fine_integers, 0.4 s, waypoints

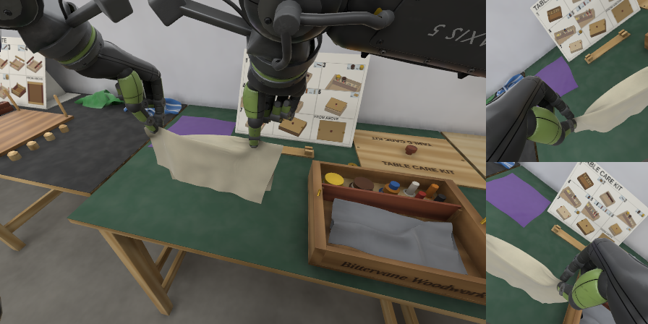R 390 67 236, -1 10 -100, 100 3 0, 0, tips 15 39 123, 17 53 123, 6 45 63, -10 43 56, -22 41 51. L 390 247 237, -1 -10 -99, -100 7 1, 0, tips 15 -40 123, 17 -52 124, 7 -45 63, -10 -43 56, -22 -42 51. Base. Camera 105 22 415, 76 17 -63, 22 -97 0
38980,6660,23559,-21310,-22042,-1008,0,1544,3875,12264,1668,5306,12345,642,4460,6279,-975,4265,5582,-2212,4150,5118,39044,24652,23706,20931,-22363,999,0,1511,-4036,12316,1671,-5212,12412,672,-4488,6277,-973,-4268,5596,-2177,-4185,5088,0,0,0

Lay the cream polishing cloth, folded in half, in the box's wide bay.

38949,6559,23603,-21309,-22043,-999,0,1856,6134,11239,2068,3238,11314,632,4463,6353,-982,4283,5558,-2176,4216,5200,39032,24566,23733,20942,-22368,982,0,1887,-6515,11128,2144,-2909,11205,670,-4493,6274,-983,-4287,5582,-2111,-4170,5105,-81,-9963,-19
